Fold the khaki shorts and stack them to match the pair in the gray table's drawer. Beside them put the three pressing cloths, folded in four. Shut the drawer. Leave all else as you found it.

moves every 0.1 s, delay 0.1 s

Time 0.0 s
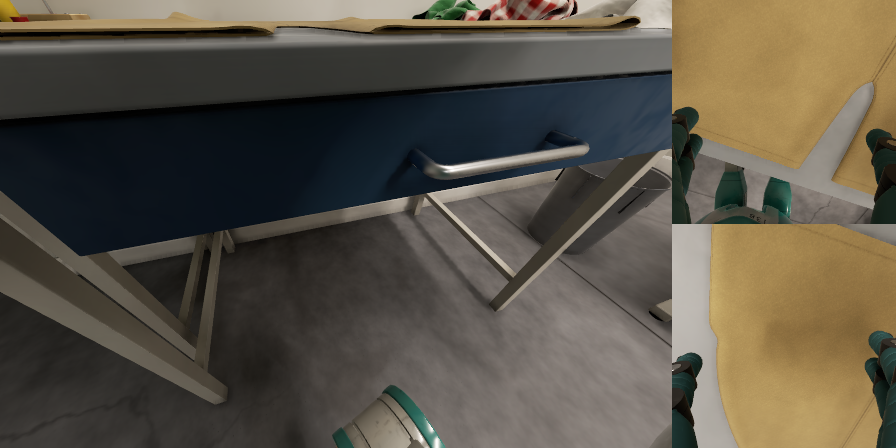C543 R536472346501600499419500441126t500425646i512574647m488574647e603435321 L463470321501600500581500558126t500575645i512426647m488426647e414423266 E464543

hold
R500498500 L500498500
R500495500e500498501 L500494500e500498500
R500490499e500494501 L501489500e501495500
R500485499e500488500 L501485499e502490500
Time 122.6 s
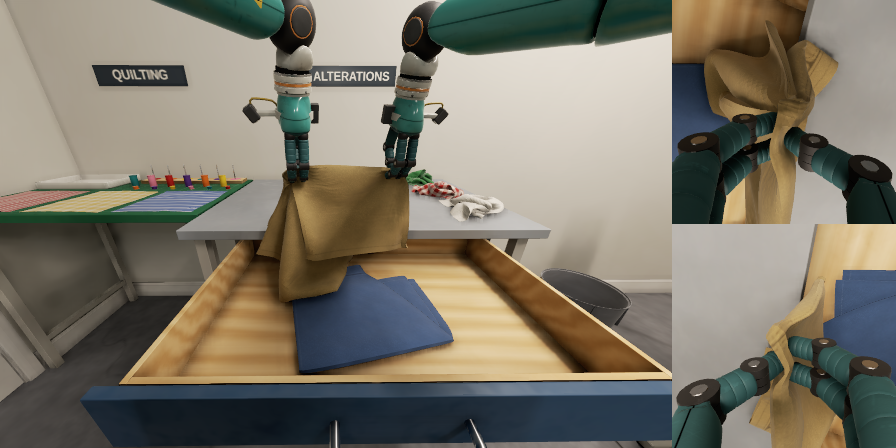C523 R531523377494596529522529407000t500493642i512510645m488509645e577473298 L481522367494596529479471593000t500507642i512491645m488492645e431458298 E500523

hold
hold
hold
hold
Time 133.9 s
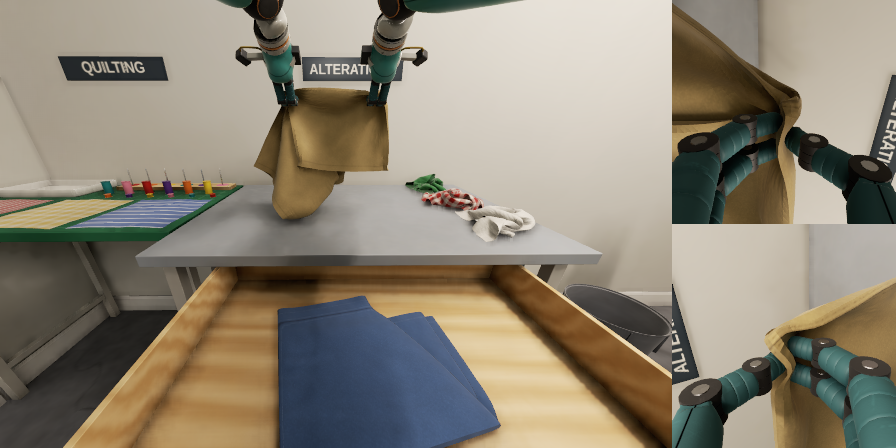C523 R523483410499549587500587451000t500495642i512510645m488509645e568465300 L473482410500549587500413549000t500507642i512491645m488492644e430452297 E500523

R500516495495500500500 L499515496496499500500
R500520494494500500500 L500519495495500500500
R500524493494500500500 L500523493494500500500
R500525492494500500500 L499526492494500500500
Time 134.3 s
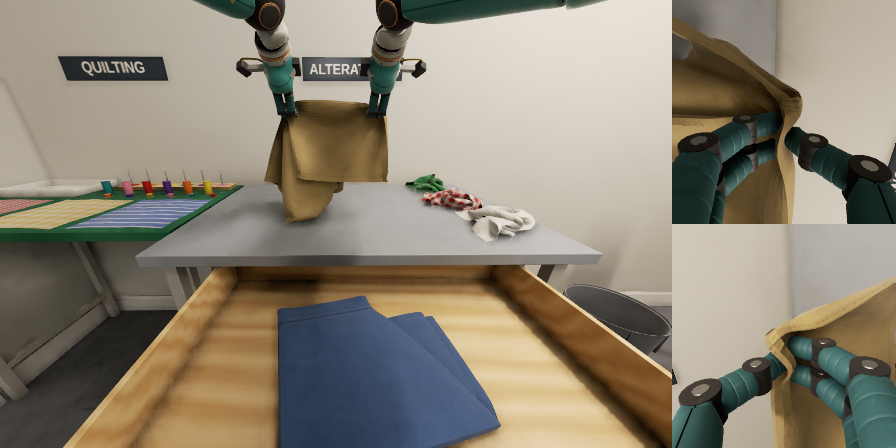C523 R523492407499555583501583445000t500495642i512510645m488509645e569467300 L473491407499555583499417555000t500507642i512491645m488492644e430455297 E500523

R500526491494500500500 L500527491494500500500
R500526490495500500500 L500526489494500500500
R500526487495500500500 L500525486495500500500
R501525484495500500500 L500524484496500500500
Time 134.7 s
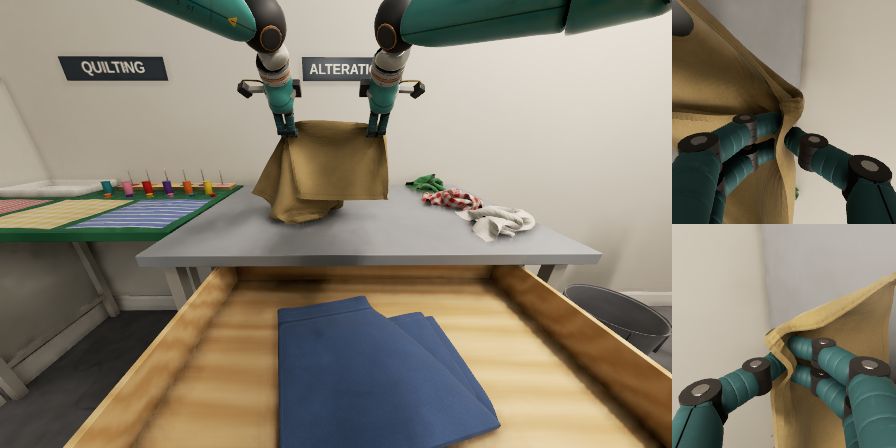C523 R523505402499563578501578437000t500495642i512510645m488509645e571472299 L473504402499563578499422563000t500507642i512491645m488492644e428458297 E500523

R501523482496500500500 L500524482496500500500
R501523481496500500500 L500524480496500500500
R500523480497500500500 L500523480496500500500
R500523480497500500500 L500524479497500500500e490502498
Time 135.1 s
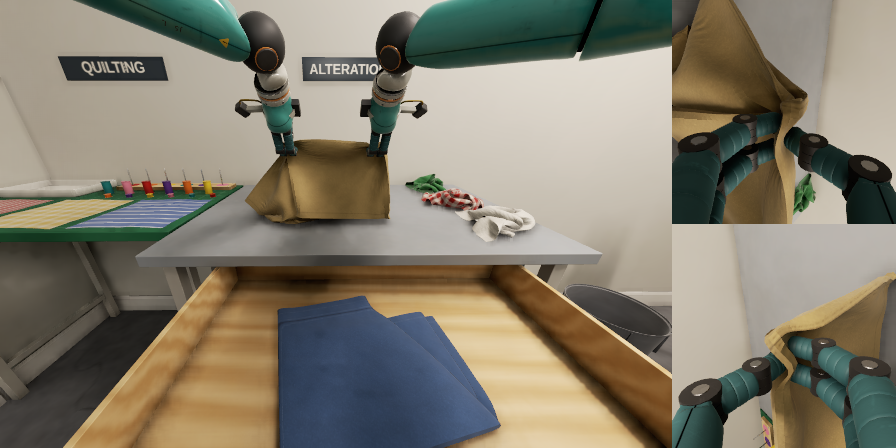C523 R524514394500566575501575434000t500495642i512509645m488509645e577477298 L473513394499567575499425567000t500507642i512491645m488492644e423461297 E500523

R500523480496500500500 L500523479497500500500
R500522480496500500500 L500522480496500500500
R500523480497500500500 L500523480496500500500
R500524480497500500500 L500524480497500500500
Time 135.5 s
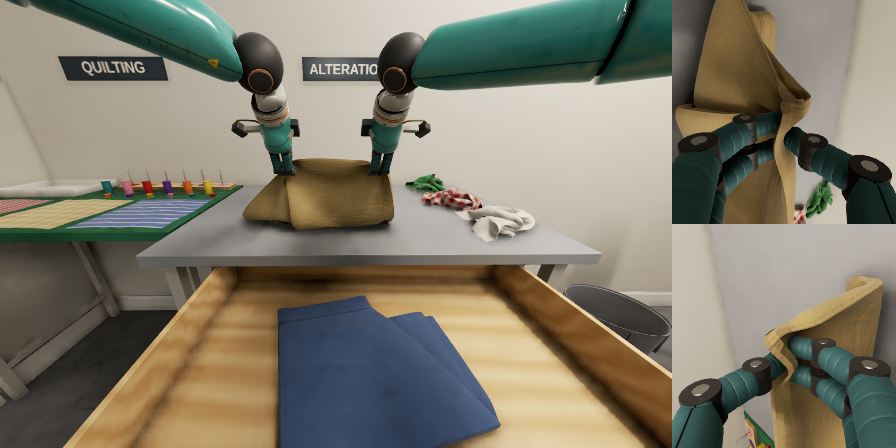C523 R524524385499570571501571430000t500495642i512509645m488509645e581482296 L473523385499570571499429570000t500507642i512491645m488492644e419463296 E500523

R500523480496500500500 L500524479497500500500
R500523480496500500500 L500523479496500500500
R500523480497500500500 L500523480496500500500
R500523480497500500500 L500523480497500500500
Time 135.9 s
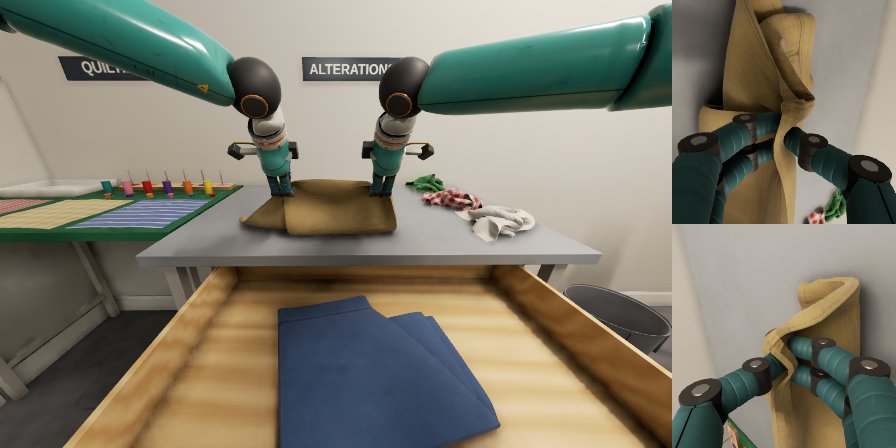C523 R524535376500573568501568427000t500495642i512509645m488509645e585487294 L473534376499574568500432574000t500507642i512491645m488492644e415467295 E500523

R500522480496500500500 L500522480497500500500
R500520481496500500500 L500520481496500500500e496504498
R500519482496500500500 L500518482496500500500e497503499
R501517482496500500500i500483492 L500516482496500500500t500481489e497504499
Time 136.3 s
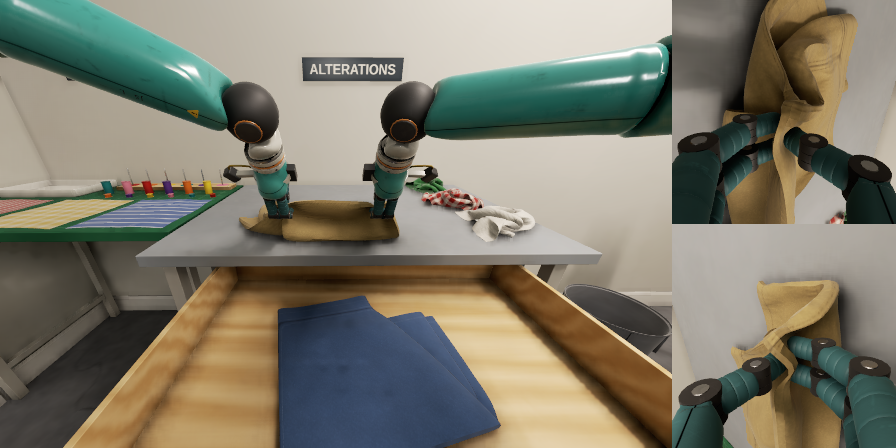C523 R524544368500577564501564423000t500495642i512509645m488509645e587491292 L473543368499577564500436577000t500507642i512491645m488492644e414469294 E500523

R501516482495500500500 L500516482495500500500
R500513484495500500500 L500513483495500499500
R500515484495500500500 L500514483495500500500
R500514484496500500500 L500512485496500500500
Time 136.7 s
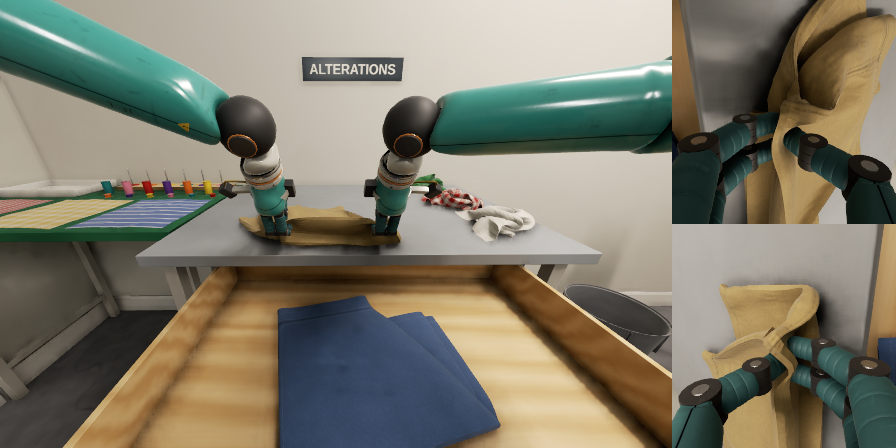C523 R524551360500581558501558419000t500495642i512509645m488509645e589494290 L473549360499581558499442581000t500507642i512491645m488492644e412472293 E500523

R500507490 L500507491
R500502497499500500500 L500502497499500500500
hold
hold
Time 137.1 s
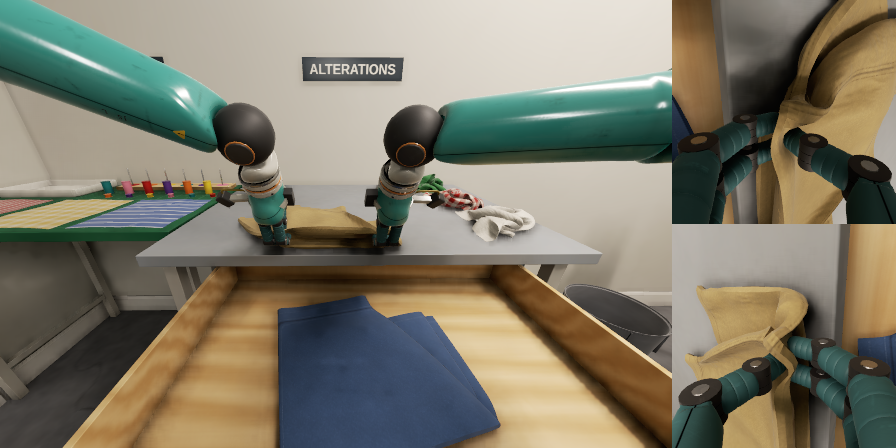C523 R524553357500583556501556417000t500495642i512509645m488509645e590494290 L473551357499582557499443582000t500507642i512491645m488492644e412472293 E500523

hold
hold
hold
L500501499
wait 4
Rt500514492i500486494m500487494 Lt500484491i500513494m500513494
Rt500499499i500500499m500500499 Lt500500498i500500498m500499499
Rt500481503i500515502m500516502 Lt500518503i500484502m500483502
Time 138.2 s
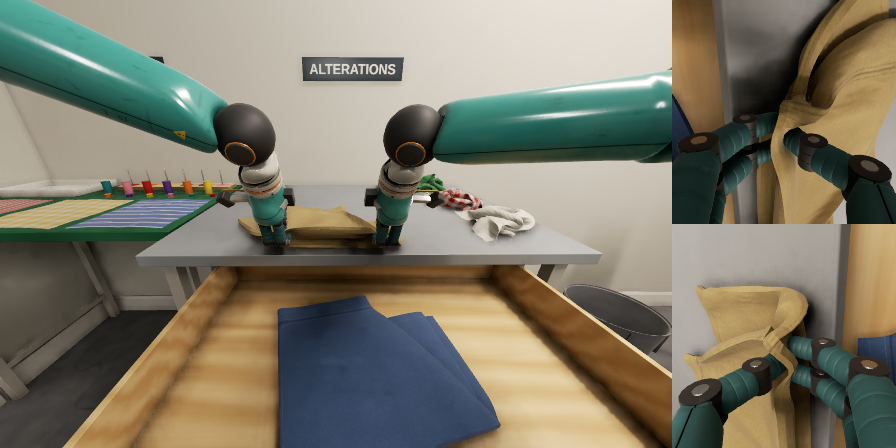C523 R524553357500583556501556417000t500495642i512509645m488509645e590494290 L473551357499582557499443582000t500507642i512491645m488492645e412472293 E500523

Rt500474504i500521502m500522502 Lt500524503i500479502m500478502
Rt500475503i500521502m500522502 Lt500525503i500479502m500479502
Rt500487501i500511500m500512500 Lt500513501i500489501m500489501
Rt500496500m500504500 Lt500504500i500496500
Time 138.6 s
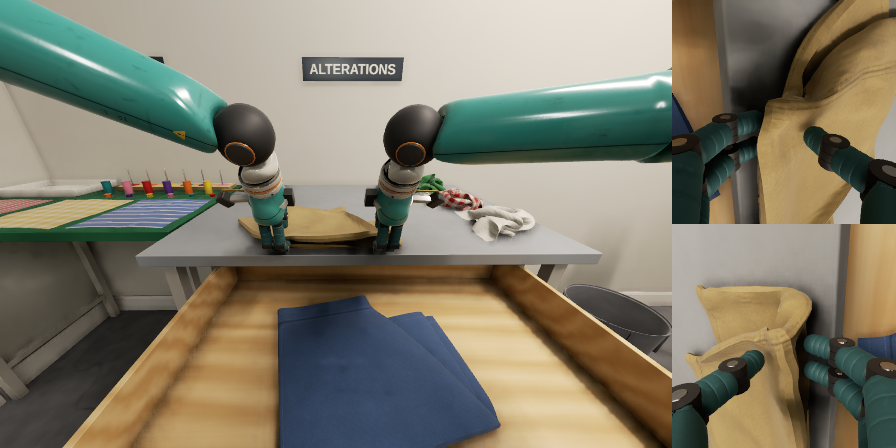C523 R524553357500583556501556417042t500470646i512529647m488529647e590494290 L473551357499582557499443582042t500531645i512471647m488472647e412472293 E500523

hold
R500500499 L500500499t500499500
hold
R500499499 L500500499
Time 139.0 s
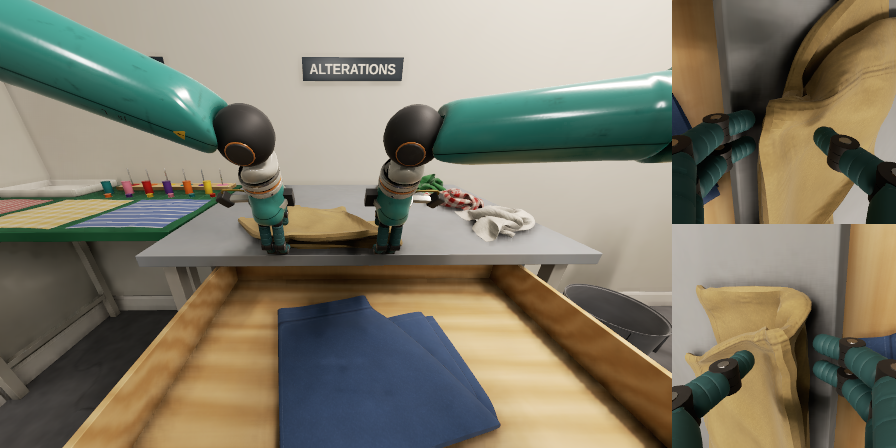C523 R524553357500583556501556417046t500468646i512531646m488531647e590494290 L473551357499582557499443582045t500532645i512470647m488470647e412472293 E500523

R500499499
L500500499
R500500499
L500500499
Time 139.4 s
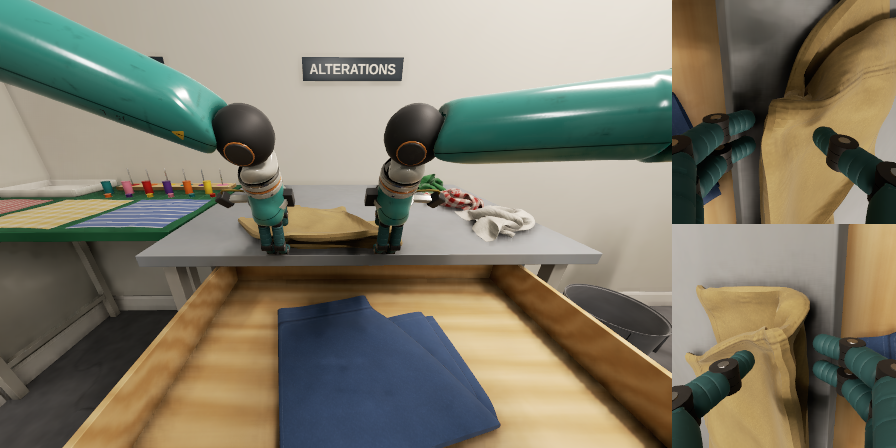C523 R524552357500583556501556417046t500468646i512531646m488531647e590494290 L473551357499582557499443582045t500532645i512470647m488470647e411472293 E500523

R500499499
R500498498 L500498498
R500496497 L500496497
R501493495 L499493495499500500500t500503500i500497500m500497500
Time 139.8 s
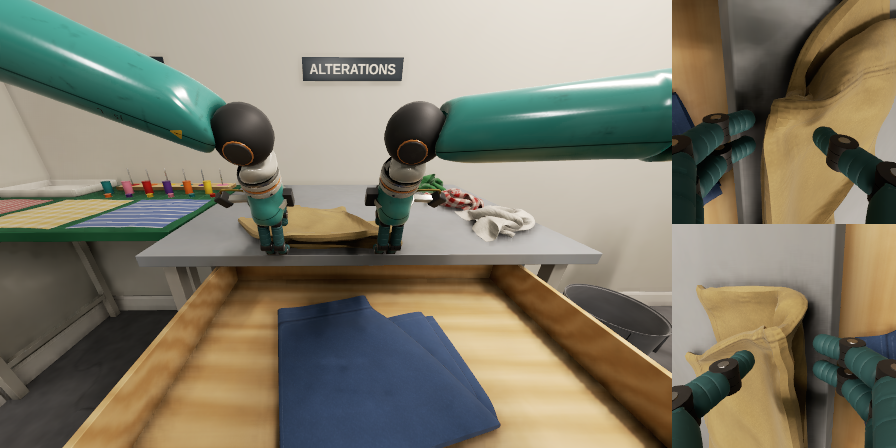C523 R524551356500583556501556417046t500468646i512531646m488531647e590494290 L473550356499582557499443582045t500532645i512470647m488470647e411472293 E500523

R502489493 L497489493498500500500
R503486491 L497485492498500500500t500502500i500498500m500498500
R504483490 L496483490498500500500e493485497
R505482488 L494481489498500500500e491483496
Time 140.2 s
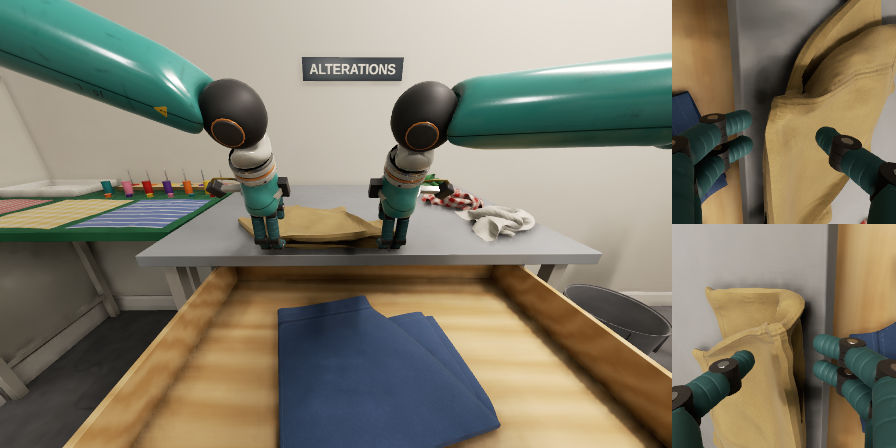C523 R525546352499583556501556417046t500468646i512531646m488531647e594491289 L472544352500584554500446584050t500534645i512467647m488467647e408467292 E500523

R508482487501500500500e513488497 L492479490498500500500e489484494
R513484485502500500500t500502500i500499500m500498500 L489477492e486484492
R519485483503500500500t500507498i500496499m500495499 L484473495499500500500e483482489
R524488480504500500500t500503500i500498500m500498500 L480472495e481482487
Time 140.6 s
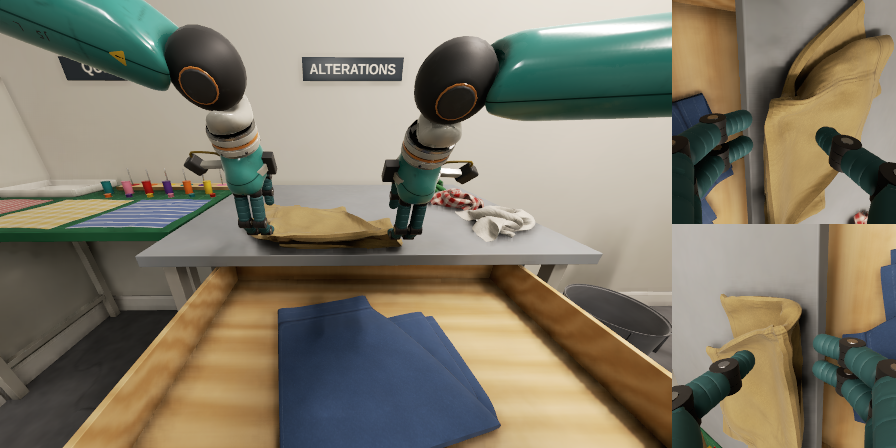C523 R531538345499581559501559419042t500470645i512530646m488529646e602487286 L466534348500585553500447585050t500534645i512467647m488467647e402460288 E500523

R528487479505500500500t500510498i500492499m500493499 L477469497e479480484
R530489477505500500500t500500501i500500501m500499500 L476470497
R531488478505500500500t500506499i500496499m500495499 L476468498
R531489477504500500500t500499501i500499501m500499501 L475469497
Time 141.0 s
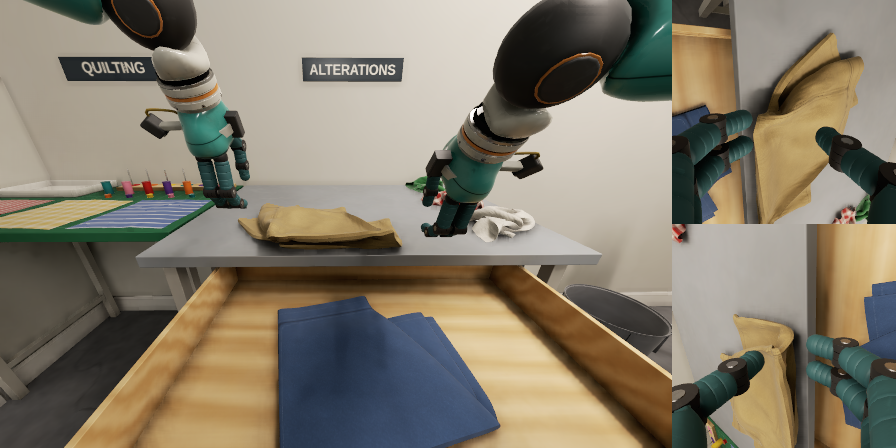C523 R544533336499576565501565424033t500475645i512526646m488525646e615483276 L456521347500585552500448585050t500534645i512467647m488467647e393452281 E500523

R531488478505500500500t500503500i500497500m500498500 L475468498
R530488478505500500500t500499501m500499501 L475469498
R530489478505500500500t500503499i500498499m500498499 L475468498
R524491483504500499500t500499500i500499500m500499500 L481475498
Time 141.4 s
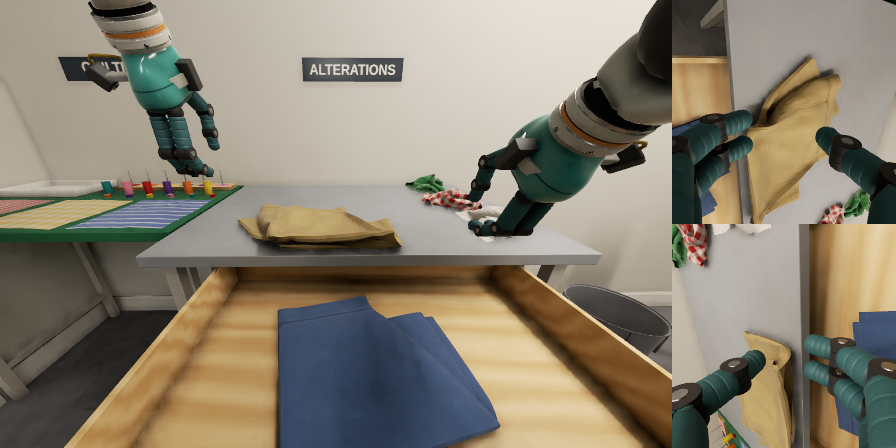C523 R559527325499570571501571430028t500477645i512523646m488523646e628475262 L444505346500585553500447585050t500534645i512467647m488467647e385446272 E500523

R511496492 L491489499
R502500499
hold
hold
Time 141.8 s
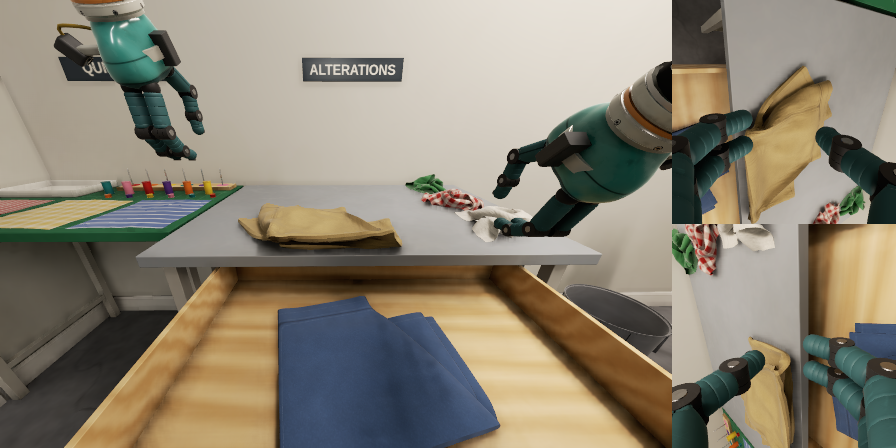C523 R560527324499570572501572430030t500476645i512523646m488523646e630473259 L443504346500585552500448585050t500534645i512467647m488467647e383445270 E500523

R508508499506501500500t500501500i500499500m500499500 L502500500499504502500
R515517499511501500500t500508498i500494499m500494499 L503501501498510504500e502496501
R518520498513500501500t500504500i500496500m500496500 L504502501498512504500
R518519498514499500500t500503501i500496501m500496501 L504502501498512504500
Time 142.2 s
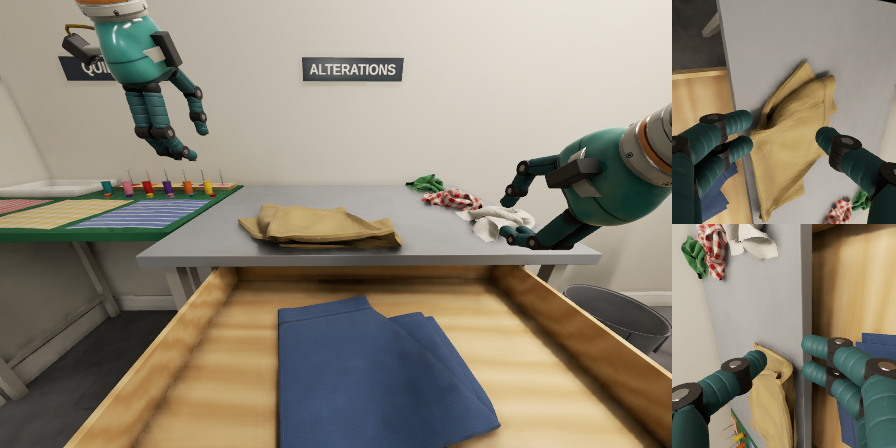C523 R565532324500560580500580440021t500481644i512519646m488519646e633476253 L444504346502586550512450586050t500534645i512467647m488467647e384444270 E500523

R517519497514500500500t500502502i500497501m500497501 L504502501497512505500
R516520497513500500500t500502500i500498500m500498500 L504503501497512505500
R517519495512500500500t500512496i500490497m500491497 L505502502498512505500
R516517489512500500500t500503500i500497500m500497500 L504502501498512505500
